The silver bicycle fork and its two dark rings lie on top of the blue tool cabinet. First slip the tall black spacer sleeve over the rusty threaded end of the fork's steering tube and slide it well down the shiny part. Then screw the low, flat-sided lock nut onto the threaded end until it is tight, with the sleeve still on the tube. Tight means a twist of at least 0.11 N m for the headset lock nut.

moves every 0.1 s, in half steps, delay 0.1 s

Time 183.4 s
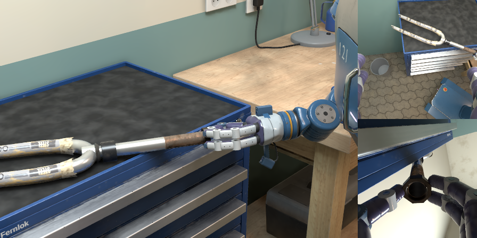C525 R516618490402503479520476405028t500476644i512522646m488520646e638582543 L462511383466574558584496554126t500575645i512426647m488426647e568475353

hold
hold
hold
R507502505495500498500
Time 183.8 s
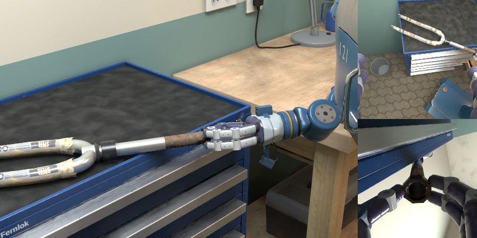C525 R516618490402503479520477405028t500476644i512522646m488520646e638582543 L462511383466574558584496554126t500575645i512426647m488426647e568475353

R507502505489500497500
R507500505487502498500
R506500503487502498500
R506500503486502496500
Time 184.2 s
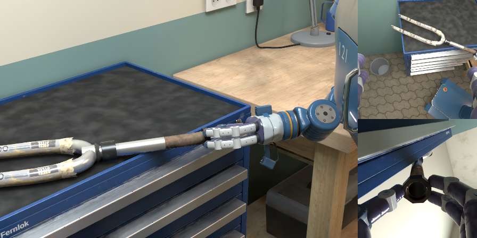C525 R516618490402502479519469407028t500476644i512522646m488520646e637582543 L461511383466574558584496554126t500575645i512426647m488426647e568475353

R507500505486502496500
R506502506486500496500
R506502506487500498500
R507500505490502499500
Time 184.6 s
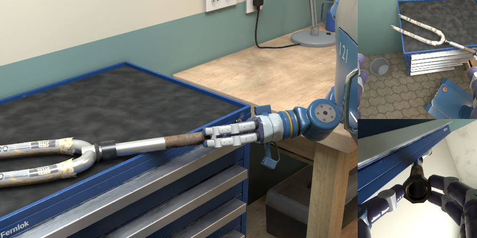C525 R516618490402503478518459411027t500476644i512522646m488520646e637581543 L462511383466574558584496554126t500575645i512426647m488426647e568475353

R507500505493502499500i500474489
R506500503495502498500
R506500503502500499500 L506500499
R507500505
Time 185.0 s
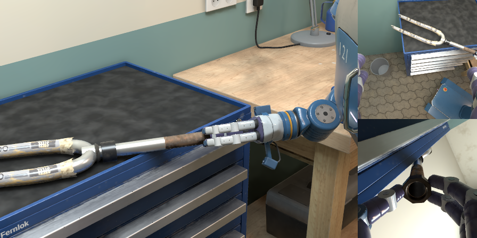C525 R516618490402503479517454413027t500476644i512522646m488519646e638582542 L462511383466574558584496554126t500575645i512426647m488426647e568475353

hold
hold
L506498499
hold
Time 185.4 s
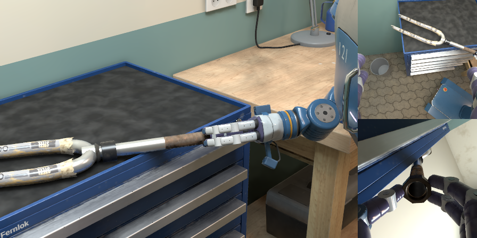C525 R516618490402503479518455412027t500476644i512522646m488519646e637581544 L462511383466574558584496554126t500575645i512426647m488426647e568475353

hold
hold
R507500505496502500500
R506500503493502499500
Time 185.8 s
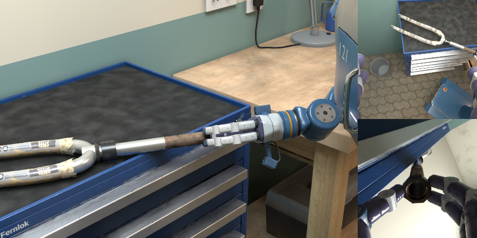C525 R516618490402503479518455412027t500476644i512522646m488519646e637581544 L462511383466574558584496554126t500575645i512426647m488426647e568475353

R506502503492500498500
R507500505492500498500
hold
hold
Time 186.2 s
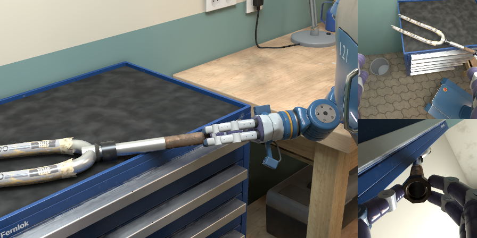C525 R516618490402503479517450415027t500476644i512522646m488519646e637581544 L462511383466574558584496554126t500575645i512426647m488426647e568475353

hold
hold
hold
hold
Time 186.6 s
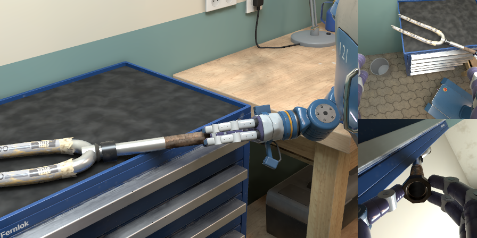C525 R516618490402503479517450415027t500476644i512522646m488519646e637581544 L462511383466574558584496554126t500575645i512426647m488426647e568475353

hold
R506502503496502500500
R506502503492502498500
R507500505495500498500
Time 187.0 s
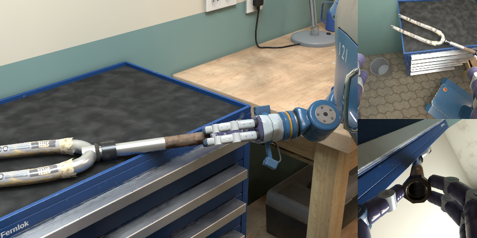C525 R516618490402502479517448416027t500476644i512522646m488519646e638582542 L462511383466574558584496554126t500575645i512426647m488426647e568475353

hold
Rm500478491
hold
hold
